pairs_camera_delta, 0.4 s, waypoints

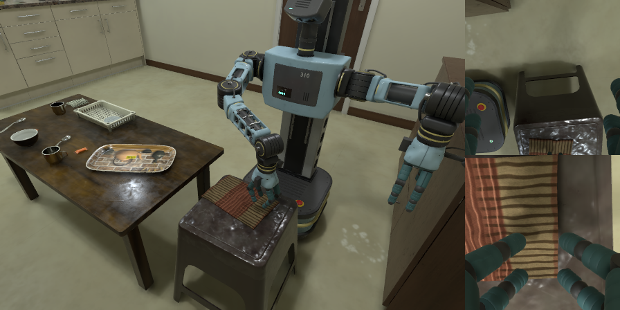R 106 154 926, -2 82 57, 74 40 -54, 27, tips 19 -22 131, 19 22 131, -19 22 131, -19 -21 131. L 422 79 644, -1 82 57, -61 44 -65, 112, tips 19 66 131, 19 -66 131, -19 -66 131, -19 66 131. Camera 705, 1 -82 -57

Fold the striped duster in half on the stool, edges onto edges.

R: position x=+5 y=+49 z=+40 rotation rx=-0.1 ry=-1.2 rz=-1.1 grip=+1 thumb thumb_x=+0 thumb_y=+0 thumb_z=+0 index index_x=+0 index_y=+0 index_z=+0 middle middle_x=+0 middle_y=+0 middle_z=+0 ring ring_x=+0 ring_y=+0 ring_z=+0 | L: position x=+0 y=+0 z=+0
